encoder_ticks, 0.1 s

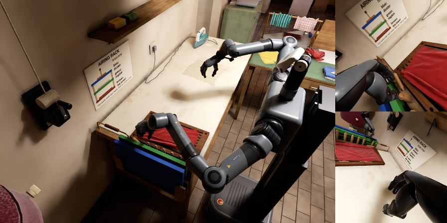R joints 91 109 -81 133 105 -49 8, 500 -258 1081, 0 0 -100, 81 58 0, 40, tips 17 19 124, 26 75 125, 6 75 125, -15 75 121. L joints 34 69 -27 106 61 -66 27, 635 323 982, 0 0 -100, -99 17 0, 26, tips 17 -25 124, 25 -69 125, 6 -68 124, -13 -40 67. Torso joints 631. Base. Camera 169 935 1885, 35 -64 -69, -88 -48 0
3082,3289,1127,3560,3238,1491,2143,40,17,19,124,26,75,125,6,75,125,-15,75,121,2433,2835,1741,3250,2742,1294,2355,26,17,-25,124,25,-69,125,6,-68,124,-13,-40,67,631,0,0,2048

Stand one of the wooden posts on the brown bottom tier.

3081,3288,1127,3559,3237,1491,2143,40,17,19,124,26,75,125,6,75,125,-15,75,121,2389,2849,1751,3273,2737,1316,2360,27,17,-25,124,25,-69,125,6,-68,124,-13,-40,67,631,0,0,2048
